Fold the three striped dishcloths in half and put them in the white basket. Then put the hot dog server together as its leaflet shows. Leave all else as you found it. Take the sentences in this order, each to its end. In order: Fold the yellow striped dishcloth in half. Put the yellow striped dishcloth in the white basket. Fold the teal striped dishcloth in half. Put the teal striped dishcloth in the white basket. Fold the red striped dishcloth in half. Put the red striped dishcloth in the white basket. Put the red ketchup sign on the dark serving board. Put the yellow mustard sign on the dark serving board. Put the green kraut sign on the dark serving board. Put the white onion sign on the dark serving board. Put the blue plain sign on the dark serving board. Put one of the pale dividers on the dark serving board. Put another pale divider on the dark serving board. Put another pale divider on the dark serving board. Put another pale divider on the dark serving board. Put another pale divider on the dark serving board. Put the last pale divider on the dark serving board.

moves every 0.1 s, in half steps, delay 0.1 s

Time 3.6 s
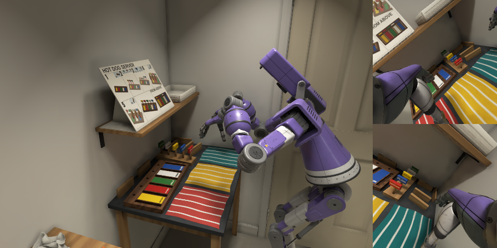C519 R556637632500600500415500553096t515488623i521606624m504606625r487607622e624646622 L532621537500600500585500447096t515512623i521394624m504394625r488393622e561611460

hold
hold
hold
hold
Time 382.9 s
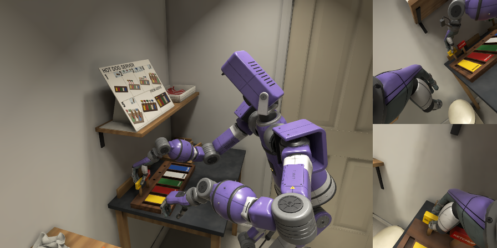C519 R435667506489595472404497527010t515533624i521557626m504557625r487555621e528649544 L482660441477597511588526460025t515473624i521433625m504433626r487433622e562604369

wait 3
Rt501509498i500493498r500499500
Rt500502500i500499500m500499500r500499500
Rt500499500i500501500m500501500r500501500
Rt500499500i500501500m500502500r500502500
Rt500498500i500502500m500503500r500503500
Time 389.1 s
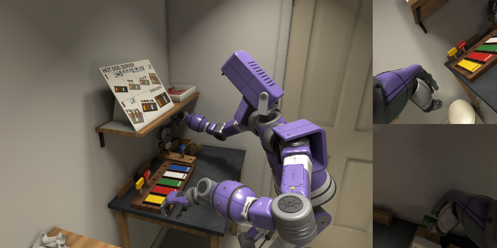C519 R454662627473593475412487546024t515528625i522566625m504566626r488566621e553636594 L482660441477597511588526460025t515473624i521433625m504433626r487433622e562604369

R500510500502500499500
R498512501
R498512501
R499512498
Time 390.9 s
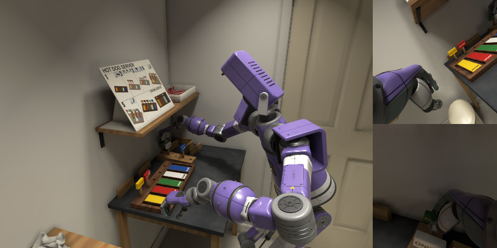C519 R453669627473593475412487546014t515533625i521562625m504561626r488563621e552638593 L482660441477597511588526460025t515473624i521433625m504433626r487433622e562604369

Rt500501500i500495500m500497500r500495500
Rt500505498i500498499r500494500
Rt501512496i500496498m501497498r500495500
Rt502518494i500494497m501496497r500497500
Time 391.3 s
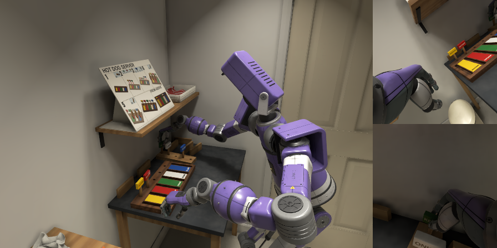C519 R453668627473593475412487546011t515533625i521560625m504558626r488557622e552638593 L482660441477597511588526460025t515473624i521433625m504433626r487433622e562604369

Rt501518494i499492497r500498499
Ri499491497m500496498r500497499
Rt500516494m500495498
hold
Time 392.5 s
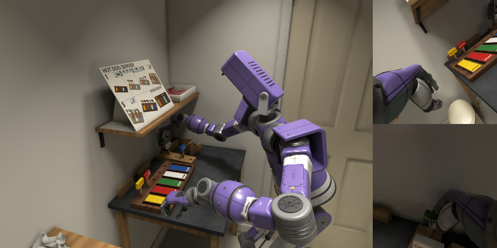C519 R453665627473593475412487546009t516535624i520560625m504558625r487555622e552637594 L482660441477597511588526460025t515473624i521433625m504433626r487433622e562604369

R500482500
R500484500
R500488500
R500490500
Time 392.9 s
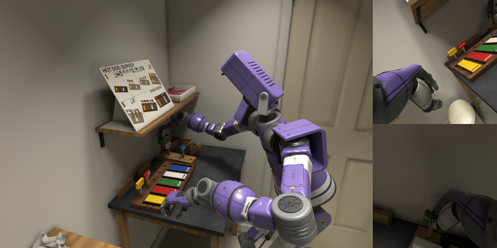C519 R453662627473593475412487546009t516535625i520560625m504558626r488555622e552636594 L482660441477597511588526460025t515473624i521433625m504433626r487433622e562604369

hold
R500496500
hold
Rt498516494
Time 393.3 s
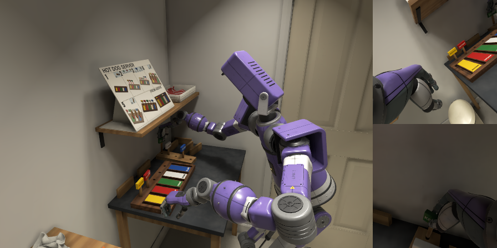C519 R453661627473593475412487546009t516535625i520560625m504558626r488555622e552635594 L482660441477597511588526460025t515473624i521433625m504433626r487433622e562604369

hold
R499500498
R496500488500498500500
R492500476500496500500
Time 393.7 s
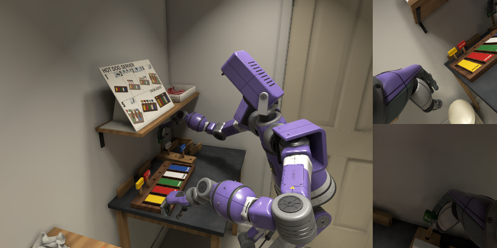C519 R453660626474593475412487545009t516535624i520560625m504558626r488555622e552635594 L482660441477597511588526460025t515473624i521433625m504433626r487433622e562604369

R491500462500494500500
R490500453500492500500
R492500446500490500500
R496500441500490500500
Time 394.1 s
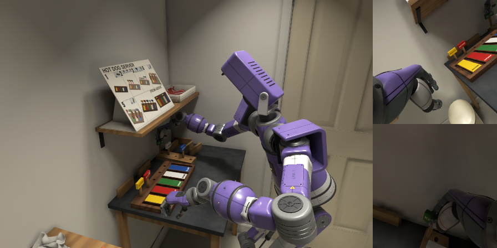C519 R451660618475593474410487541009t516535624i520560625m504558626r488555622e552637593 L482660441477597511588526460025t515473624i521433625m504433626r487433622e562604369

R503500440500492500500
R508498440499494498500t497515495r500496498
R512498439499494498500
R515498439499492498500
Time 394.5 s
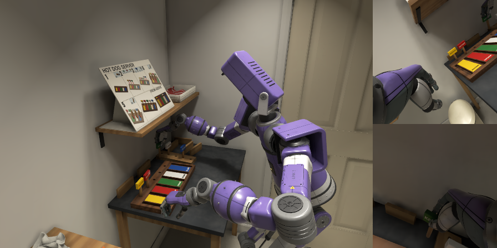C519 R453660603477593473407487535009t515535625i520560625m504558626r487555622e555642590 L482660441477597511588526460025t515473624i521433625m504433626r487433622e562604369

R513500440499492498500
R510500440499492498500
R509500438499492498500
R506502438499492498500
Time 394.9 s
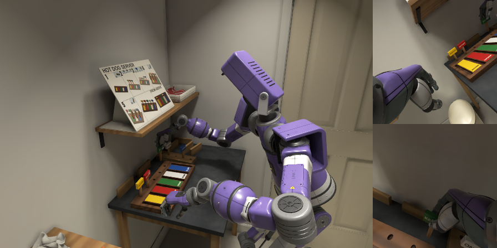C519 R455660590479593471405488530009t515535625i520560625m504558626r487555622e557646588 L482660441477597511588526460025t515473624i521433625m504433626r487433622e562604369

R502502436498490497500
R501500437498490497500
R499500438499492498500
R498502437499492498500
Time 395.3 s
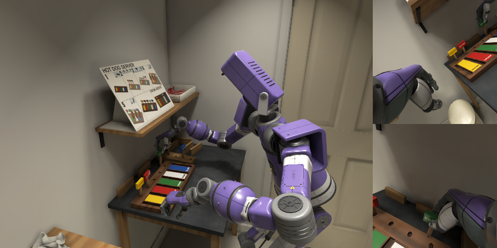C519 R456660577483594469404490524009t515535625i520560625m504558626r487555622e557647586 L482660441477597511588526460025t515473624i521433625m504433626r487433622e562604369

R495502439499492498500
R492502442500494497500
R489502441500496497500
R488502440499496498500
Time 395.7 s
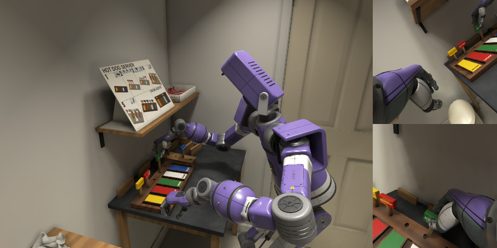C519 R455661564486594468402492520009t515535625i520560625m504558626r487555622e554649583 L482660441477597511588526460025t515473624i521433625m504433626r487433622e562604369

R485502439499496498500
R483504440499496498500
R484504448500496500500
R485502456
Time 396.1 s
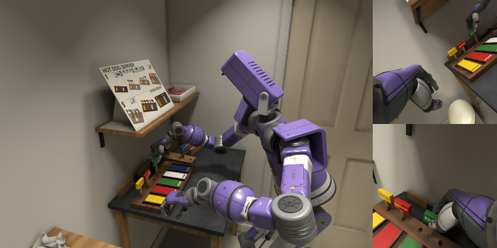C519 R451662550488594468402493517009t515535625i520560625m504558626r487555622e547651576 L482660441477597511588526460025t515473624i521433625m504433626r487433622e562604369

R487502470
R492502479
R496500491
hold
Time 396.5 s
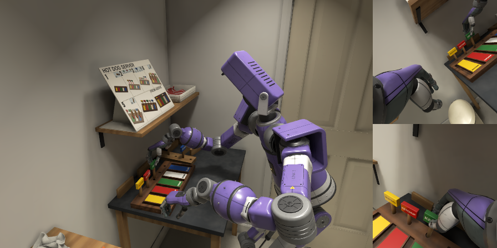C519 R449662545488594468402493516009t515535625i520560625m504558626r487555622e545651573 L482660441477597511588526460025t515473624i521433625m504433626r487433622e562604369

R500500500
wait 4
R500502500
R500504500
R500504500498500501500
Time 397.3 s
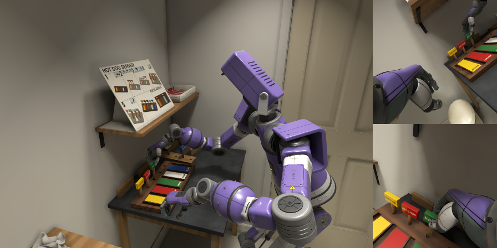C519 R449662545488594468402493516009t515535625i520560625m504558626r487555622e545651573 L482660441477597511588526460025t515473624i521433625m504433626r487433622e562604369

R500506500
R500506500
R500506500t496515494
R500506500
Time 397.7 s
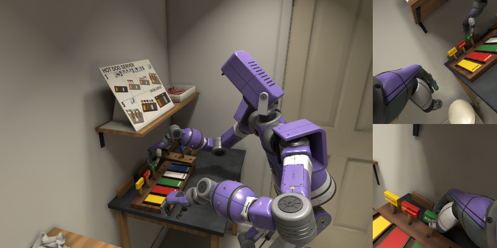C519 R449663545487594467402493516009t515535625i520560625m504558626r487555622e546652572 L482660441477597511588526460025t515473624i521433625m504433626r487433622e562604369

R500508500
R500506500
R500506500
R500506500
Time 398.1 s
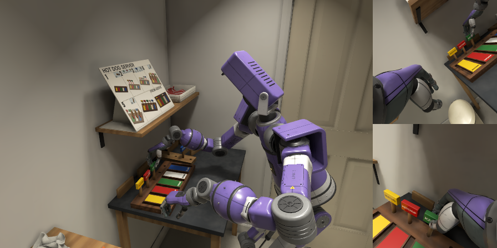C519 R449665545487594467402492516009t514534624i520559625m504558626r487555622e546652572 L482660441477597511588526460025t515473624i521433625m504433626r487433622e562604369

R500508500
R500508500
R500506500
R500506500
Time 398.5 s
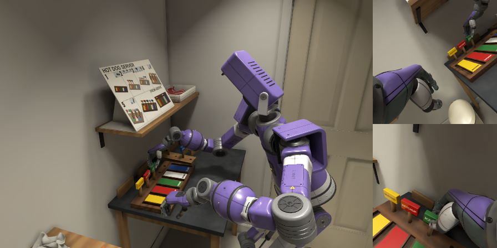C519 R449667545487594467402493516009t514534624i520559625m504558626r487555622e547653572 L482660441477597511588526460025t515473624i521433625m504433626r487433622e562604369

R500506500
R500506500
R500506500
hold
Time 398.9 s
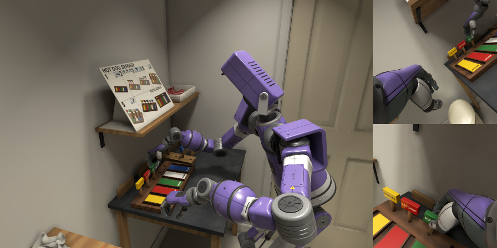C519 R449667545487593467402492516009t514535624i520560625m504558626r487555621e547653572 L482660441477597511588526460025t515473624i521433625m504433626r487433622e562604369

hold
hold
R500500500t498515495i501492498m500497499r501496498
hold
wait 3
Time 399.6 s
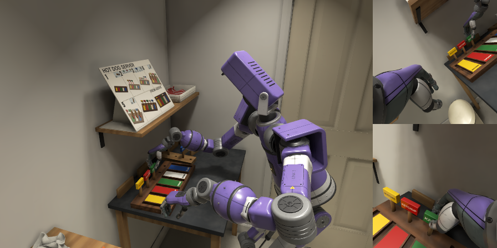C519 R449667545487593467402492516009t514534624i522559626m504558626r488555621e547653572 L482660441477597511588526460025t515473624i521433625m504433626r487433622e562604369

hold
R502502499t499508498i499496499m500498499r500498499
Rt500501500i499500500m500499500r500499500
Rt500499500i500501500m500501500r500501500
Rt500499500i501502500m500502500r500502500
Rt500498500i501502500m500503500r500503500
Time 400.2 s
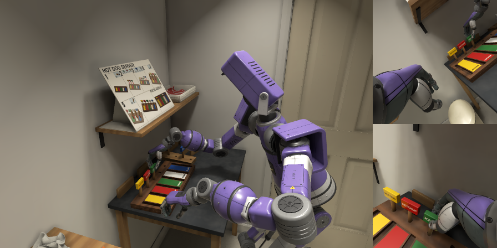C519 R449667545487594467402492516013t515532625i521561626m503559626r487556622e547653572 L482660441477597511588526460025t515473624i521433625m504433626r487433622e562604369

Rt500498500i500503500m500503500r500503500
Rt500494500i500506500m500508500r500510500
Ri499505500
Rr500507500
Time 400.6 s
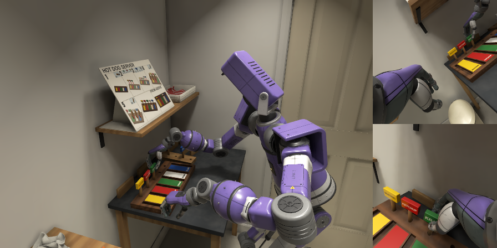C519 R449668545487594467402493516022t515528625i522566626m503565626r487563621e547653572 L482660441477597511588526460025t515473624i521433625m504433626r487433622e562604369

hold
hold
hold
hold
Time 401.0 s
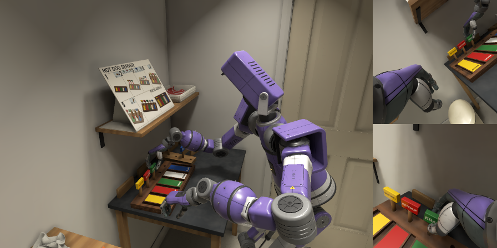C519 R449668545487594467402493516027t515526625i521568626m503568626r487568622e547653572 L482660441477597511588526460025t515473624i521433625m504433626r487433622e562604369

hold
hold
hold
R500486500
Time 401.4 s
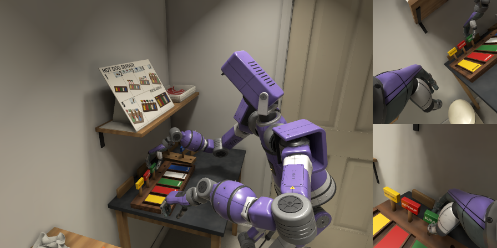C519 R449667545487594467402492516027t515526625i521568626m503568626r487568622e547653572 L482660441477597511588526460025t515473624i521433625m504433626r487433622e562604369

R501472502
R502464509
R506466518
R510476537500504500500
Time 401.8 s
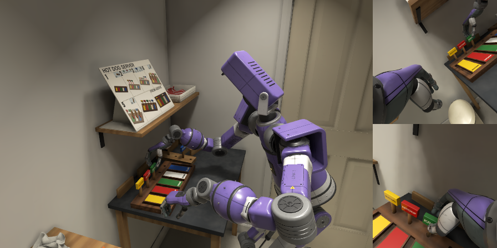C519 R449662546487593467402492516027t515526625i521568626m503568626r487568622e546651574 L482660441477597511588526460025t515473624i521433625m504433626r487433622e562604369

R515490554502508499500
R516496565500510497500
R518496574499512498500
R519500576500512497500
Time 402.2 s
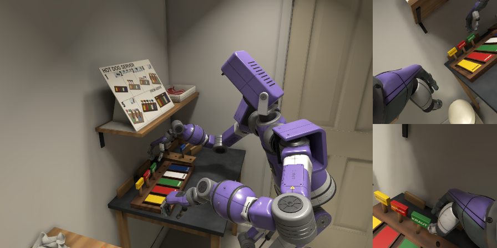C519 R452659558486594468403493522027t515526625i521568626m503568626r487568622e550649580 L482660441477597511588526460025t515473624i521433625m504433626r487433622e562604369

R517500577500510497500
R514500572499510498500
R511500569499510498500
R510500567500510497500
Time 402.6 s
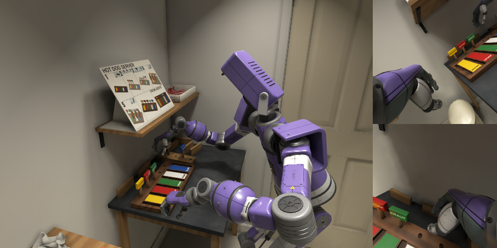C519 R456659574485594468405495530027t515526625i521568626m503568626r487568622e555647585 L482660441477597511588526460025t515473624i521433625m504433626r487433622e562604369

R510500567502510499500
R510502570500510500500
R508502568499508498500
R510502567500508497500
